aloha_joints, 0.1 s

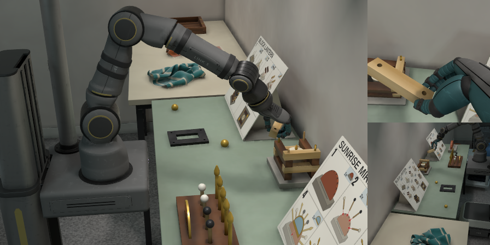R joints -5 13 -15 108 31 31 5, 533 1 213, 1 48 -88, 88 -42 -22, 17, tips 13 24 105, 17 53 106, 3 53 105. Torso joints 556. Base. Camera 205 -1264 836, 5 91 -42, 100 -7 -3
[-0.085, 0.235, -0.257, 1.877, 0.544, 0.548, 0.092, 0.20, 0.013, 0.024, 0.105, 0.017, 0.053, 0.106, 0.003, 0.053, 0.105, 0.556, 0.000, 0.000, 0.000]

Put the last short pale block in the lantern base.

[-0.349, 0.232, -0.383, 1.650, 0.184, 0.777, 0.899, 0.02, 0.015, 0.044, 0.098, 0.017, 0.038, 0.101, 0.004, 0.046, 0.102, 0.556, 0.000, 0.000, 0.000]
